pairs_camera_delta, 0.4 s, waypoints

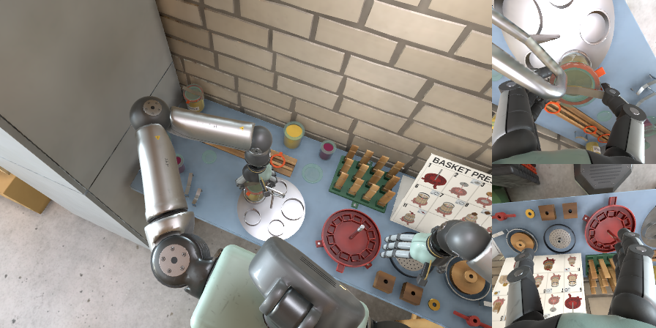R 455 256 1002, 1 42 91, -91 -37 18, 126, tips 0 -75 145, 23 74 147, 0 74 147, -23 74 147. L 35 65 1261, 1 41 91, -97 24 -10, 80, tips 0 50 145, 23 -40 147, 0 -48 147, -23 -40 147. Base. Camera 1291, -1 -41 -91

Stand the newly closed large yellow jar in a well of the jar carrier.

R: position x=+0 y=+0 z=+0 | L: position x=+0 y=+3 z=+8 rotation rx=+0.1 ry=+0.1 rz=+0.0 grip=-15 thumb thumb_x=+0 thumb_y=-14 thumb_z=-1 index index_x=+0 index_y=+4 index_z=+0 middle middle_x=+0 middle_y=+14 middle_z=-1 ring ring_x=+0 ring_y=+4 ring_z=+0 | base forward=+0 left=+0 turn_left=+0.0
